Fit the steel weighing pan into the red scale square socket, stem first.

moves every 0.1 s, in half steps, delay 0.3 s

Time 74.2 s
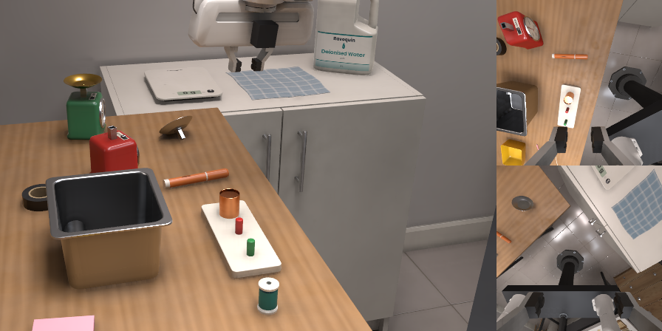C527 R515569620500600500539500592080e634526612 L496595521488599503590509542026e596516448

L470526555505534507500
L470528557505534505500
L472530555505534505500
L472530557505534505500
L472530559507534505500
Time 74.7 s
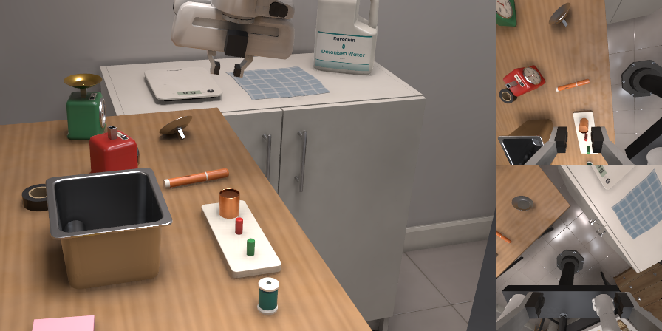C527 R515569620500600500539500592080e634526612 L488603536485598511599514510026e586518457

L470534559507534505500
L468536559507534505500
L469538561507534503500
L467542564507534503500
L467550566507534503500
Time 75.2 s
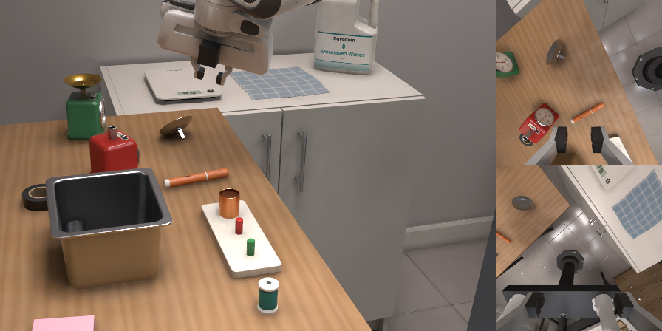C527 R515569620500600500539500592080e634526612 L480612552486597520596518478026e574525467

L468558569509532503500
L471560561507526503500
L477558546504516501500
L487544532504508501500
L493530519
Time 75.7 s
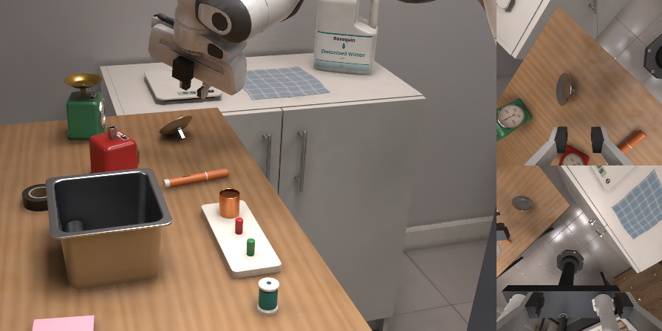C527 R515569620500600500539500592080e634526612 L472625571492596528584522450026e559538477

L497516509
L498506502
hold
hold
L500502500
